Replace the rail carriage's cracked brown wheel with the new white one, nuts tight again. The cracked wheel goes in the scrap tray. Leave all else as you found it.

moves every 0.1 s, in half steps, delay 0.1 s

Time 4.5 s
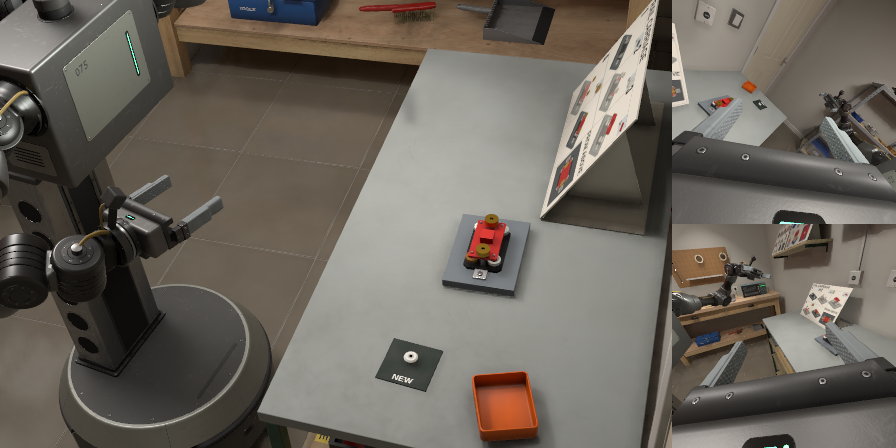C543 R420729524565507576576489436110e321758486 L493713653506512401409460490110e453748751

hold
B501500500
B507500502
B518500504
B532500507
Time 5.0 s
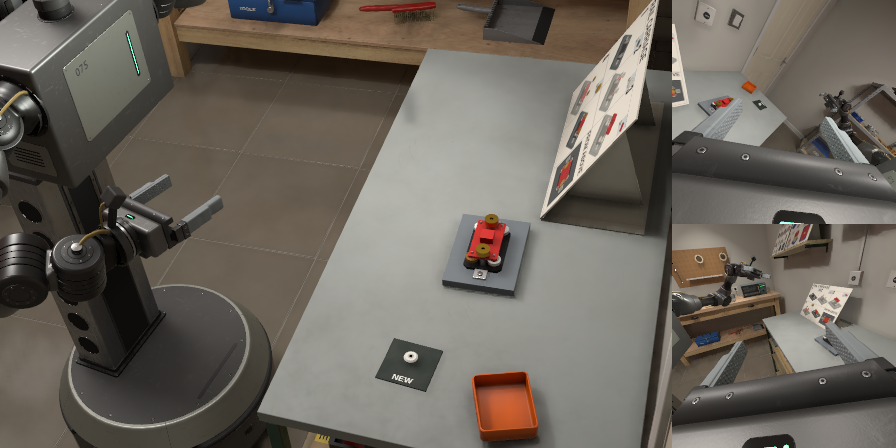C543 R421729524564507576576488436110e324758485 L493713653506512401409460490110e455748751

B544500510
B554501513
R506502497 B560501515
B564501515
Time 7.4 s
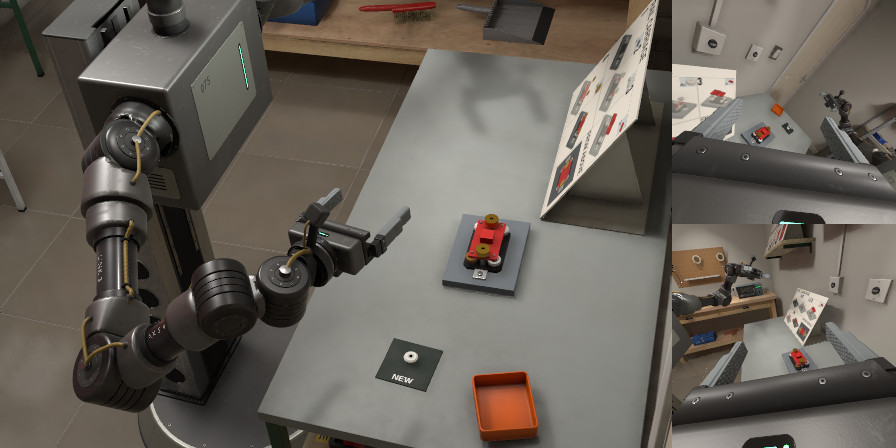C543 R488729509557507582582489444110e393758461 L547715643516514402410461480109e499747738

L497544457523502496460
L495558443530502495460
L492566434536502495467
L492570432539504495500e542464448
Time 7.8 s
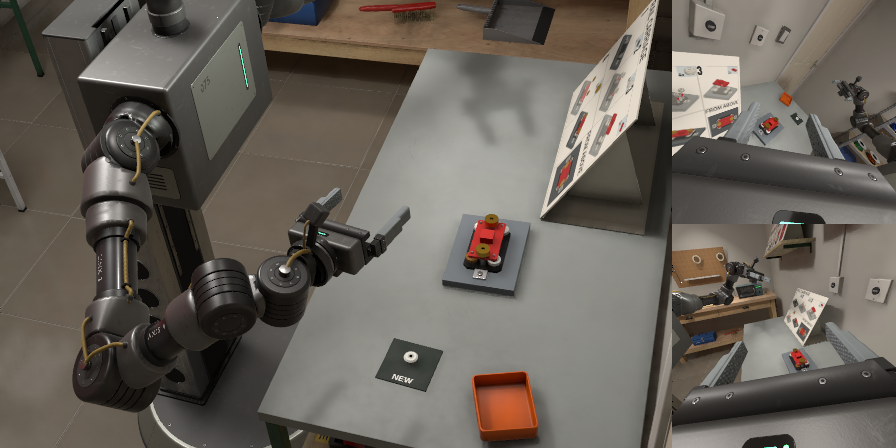C543 R488729509557507582582489444110e393758461 L547724634515530406409467475051e506744731

L492572432541504495500e538452450
L492572434541506495500e532440452
L491572433540506497500e534436445
L492570434539506495500e531432442
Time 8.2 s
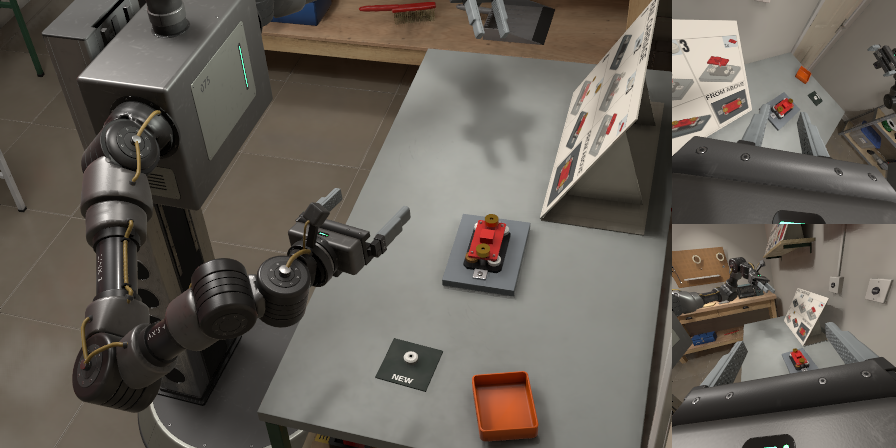C543 R488729509557507582582489444110e393758461 L545739620513555417407477471040e513733720

L492570434539506495500e531430427
L494570436540508497500e532436415
L491572436540508499500e528436405
L491572436540508499500e523436394
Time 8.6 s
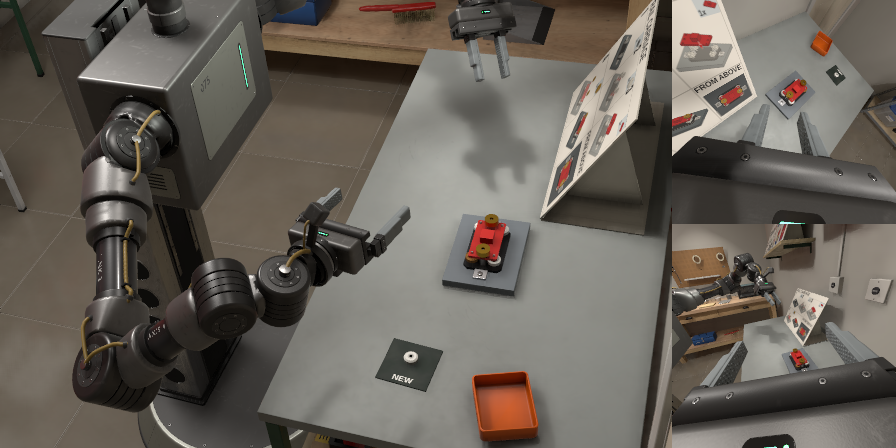C543 R488729509557507582582489444110e393758461 L544753607510575434405487471040e519720704

L492568437538510498500e515434387
L492568437538510498500e510444376
L492566437537510499500e502450364
L491568436538510501500e494462355
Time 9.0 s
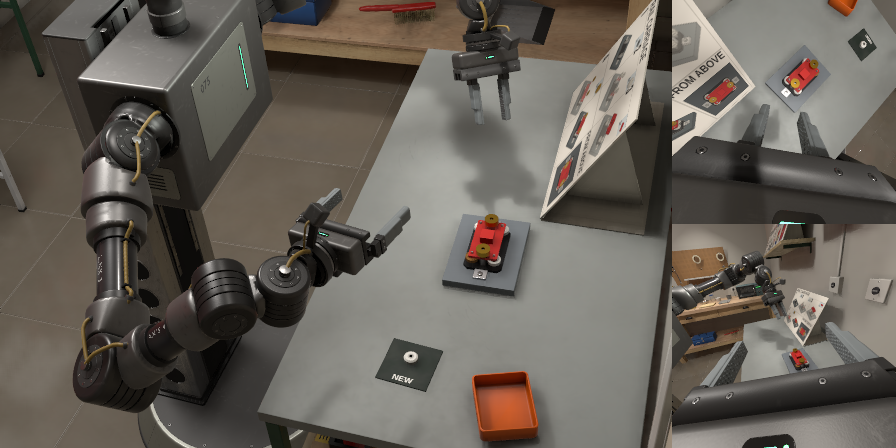C543 R488729509557507582582489444110e393758461 L543767594507590456403495475040e522709679

L492566437538510501500e483472346
L491566439538510501500e471480338
L491564439537512502500e455488333
L493556447532510503500e448500346
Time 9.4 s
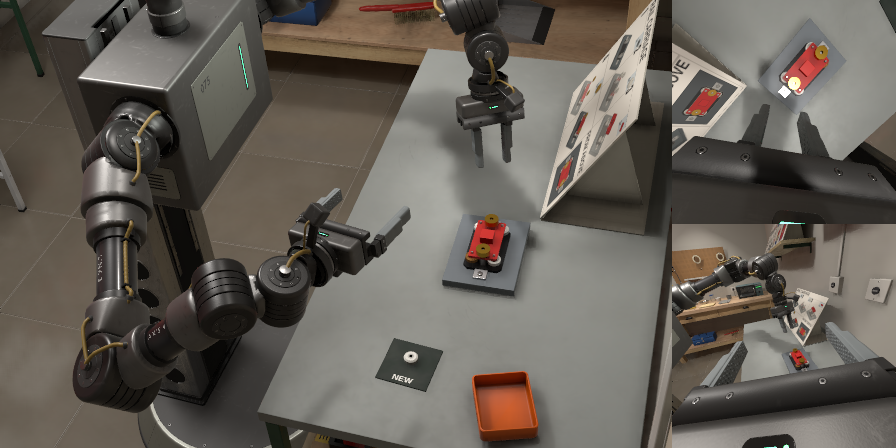C543 R488729509557507582582489444110e393758461 L541781581503598481402499482040e517704647

L495544456525508501500
L496528471517504501500
L497518484510504499500
L499510493506502500500
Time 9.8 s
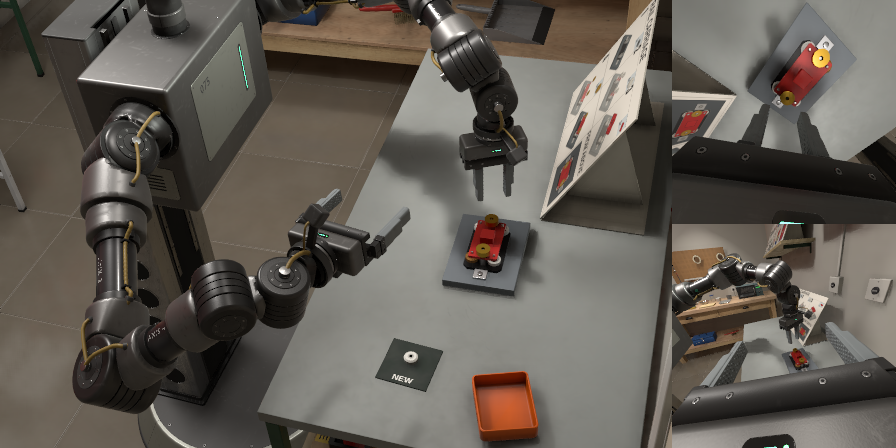C543 R488729509557507582582489444110e393758461 L540789573500600497401500487040e508707627

L499508493506502500500
L499506493
hold
hold
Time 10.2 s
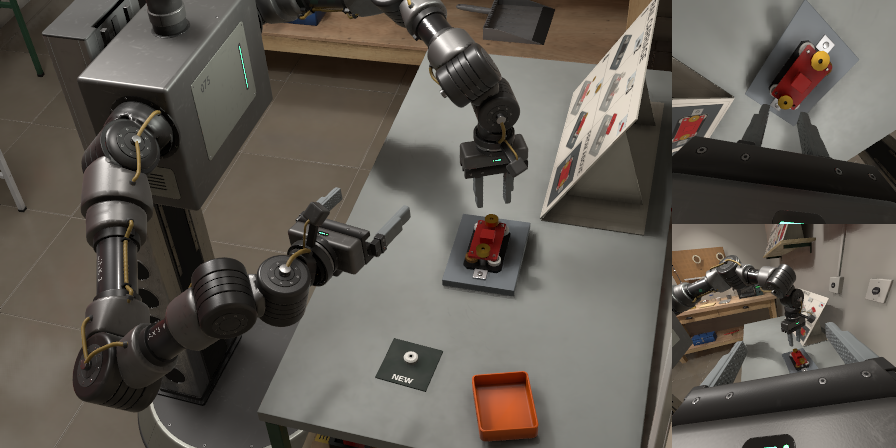C543 R488729509557507582582489444110e393758461 L540790572500600500401500488040e506709623

hold
hold
hold
hold
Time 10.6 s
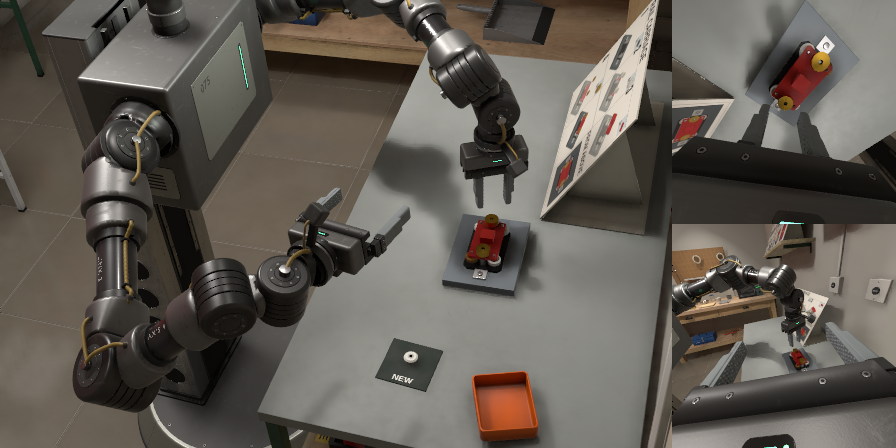C543 R488729509557507582582489444110e393758461 L540791572500600500401500488040e506709623

L497518500500500500493
L497536503500498500500
L497550503
L499548501
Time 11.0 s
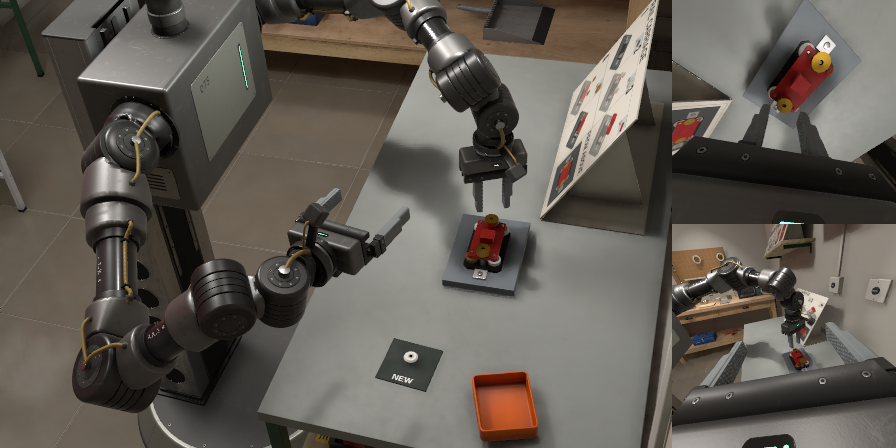C543 R488729509557507582582489444110e393758461 L540795572500600500401500487033e508712624

L499540501
L500530500
L500516500
hold
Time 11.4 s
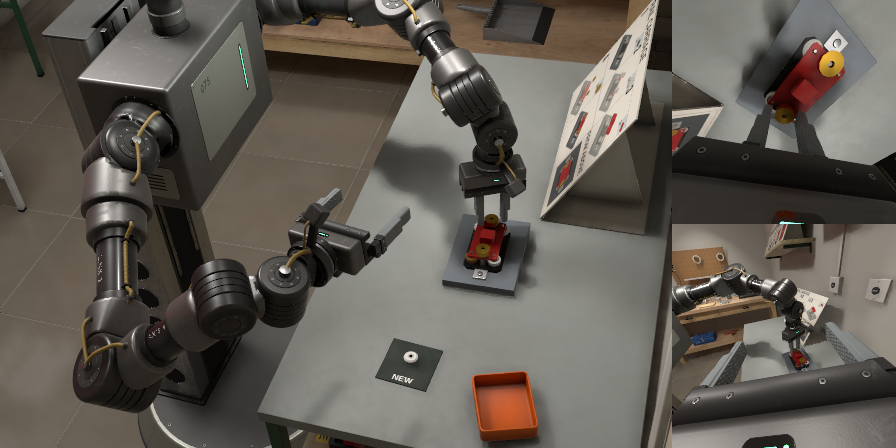C543 R488729509557507582582489444110e393758461 L539803572500600500401500487033e508717623

hold
hold
L500500500500498500483
hold
L500500500500500500500
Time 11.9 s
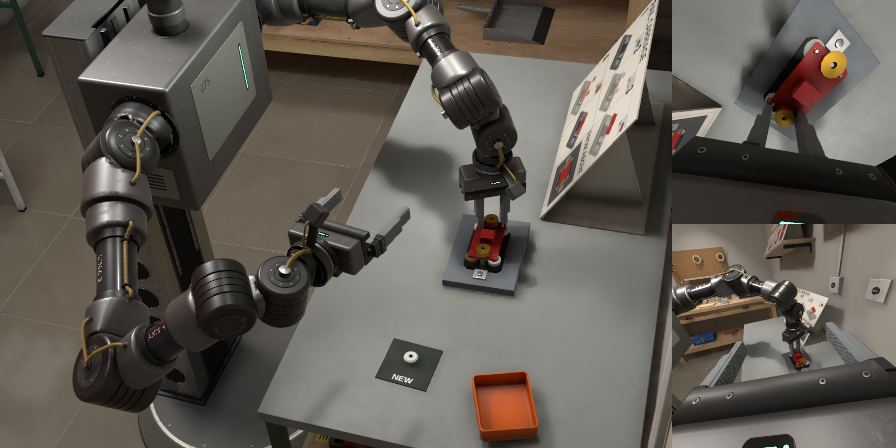C543 R488729509557507582582489444110e393758461 L539803572500600500401500486026e508717623

hold
hold
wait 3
L500500500500456500500
L500500500500412500500
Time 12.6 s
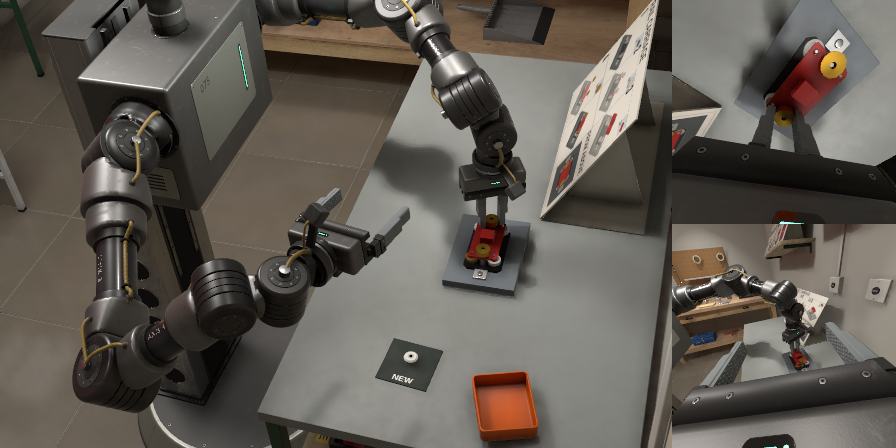C543 R488729509557507582582489444110e393758461 L539803572500600500403500478025e508717623

L500500500500388500500e501510499
L500500500500388500500e500500500
L501500501500386500500e499496499
L501500501500386500500e501496504
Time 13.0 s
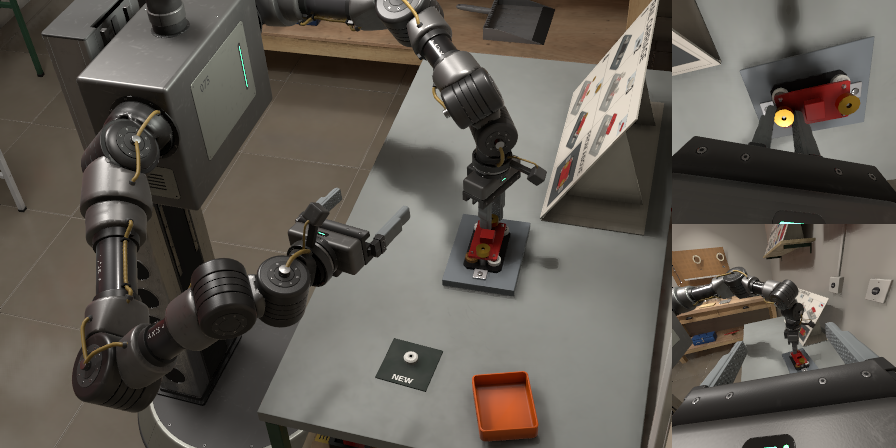C543 R488729509557507582582489444110e393758461 L539803572500600500446500416025e509718623

L501500501500386500500e500498500
L501500501500386500500e500500500
L501500501500388500500
L501500501500386500500e500500500
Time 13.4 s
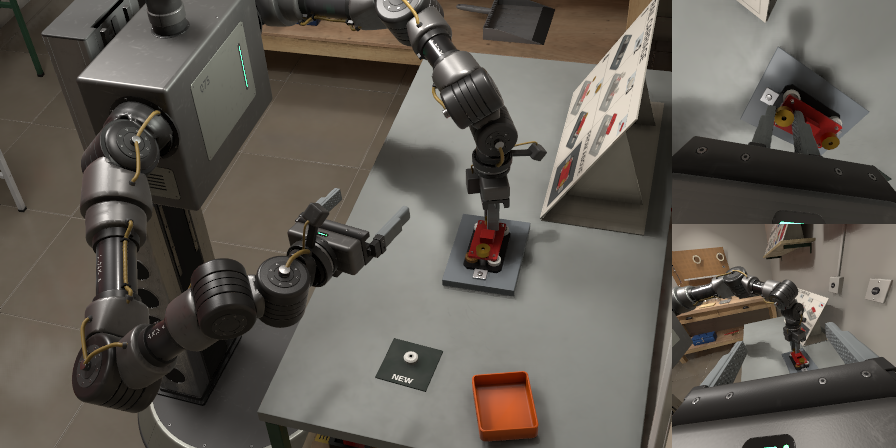C543 R488729509557507582582489444110e393758461 L539803572500600500522500402025e509719623

L501500501500386500500e499496499
L501500501500388500500e499496499
L501500501500386500500e500500500
L501500501500386500500e500500500
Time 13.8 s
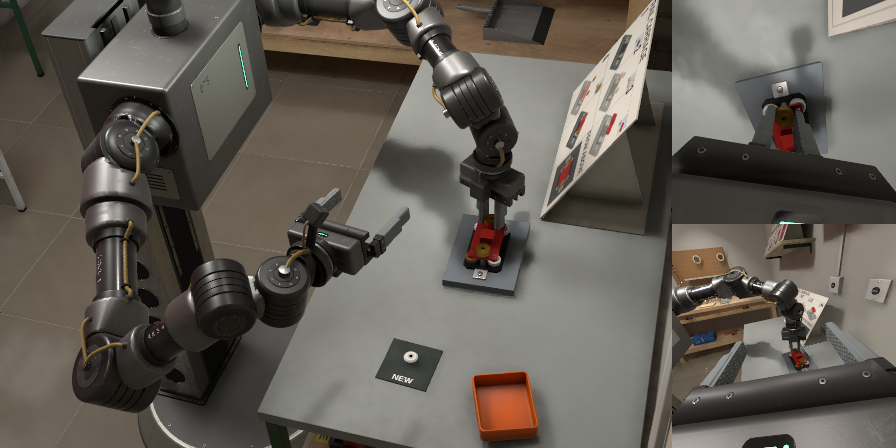C543 R488729509557507582582489444110e393758461 L539803572500600500585500447025e509718624

L501500501500386500500e500500500
L501500501500386500500e500498500
L500500503500386500500e500498500
L500500503500386500500e500500500
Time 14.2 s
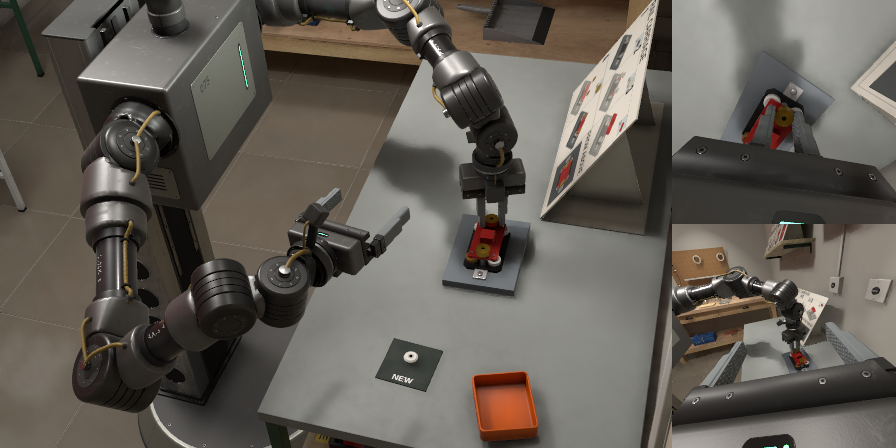C543 R488729509557507582582489444110e393758461 L539803572500600500597500523025e509718624

L500500503500388500500e501502501
L500500503500386500500e500498500
L500500503500386500500
L500500503500392500500
